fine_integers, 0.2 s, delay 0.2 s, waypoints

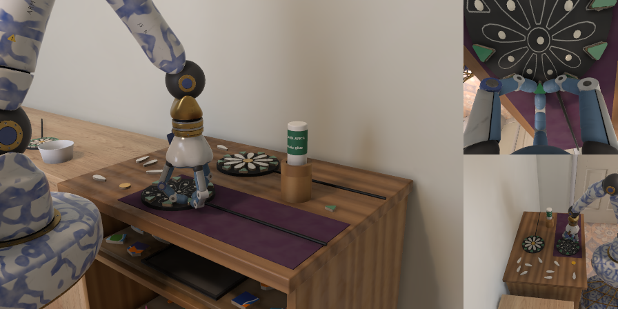R 363 -131 7, 0 1 -100, 62 -78 -1, 14, tips 0 -16 130, 12 6 130, -13 7 131. Base. Camera -233 -760 391, 72 62 -31, 65 -76 -3
36258,-13109,749,-29584,-10374,-50,1355,0,-1577,13014,1212,622,12974,-1333,672,13088,0,0,0

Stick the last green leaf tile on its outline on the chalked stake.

36228,-13626,2041,-29890,-9439,-65,2985,0,-2364,13216,2013,1192,13247,-1775,1003,13192,5,7,2
